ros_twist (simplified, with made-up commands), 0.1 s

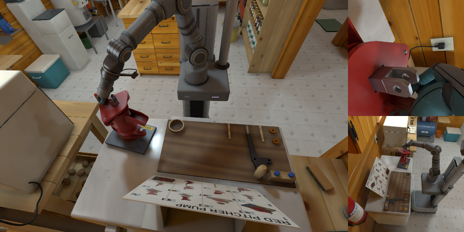R 421 -359 266, -22 -49 -85, 96 -25 -10, 11, tips 12 23 104, 13 53 105, 5 38 52. Base. Camera 853 20 722, -62 -14 -78, -12 99 -9

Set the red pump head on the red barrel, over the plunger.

twist: {linear: {x: 0.001, y: 0.002, z: -0.039}, angular: {x: 0.00, y: 0.00, z: 0.00}}
gripper: {position: 0.000}
thumb: {thumb_x: 0.000, thumb_y: 0.000, thumb_z: 0.000}
index: {index_x: 0.000, index_y: 0.000, index_z: 0.000}
middle: {middle_x: 0.000, middle_y: 0.000, middle_z: 0.000}
cmd_vel: {linear: {x: 0.000, y: 0.000}, angular: {z: 0.00}}
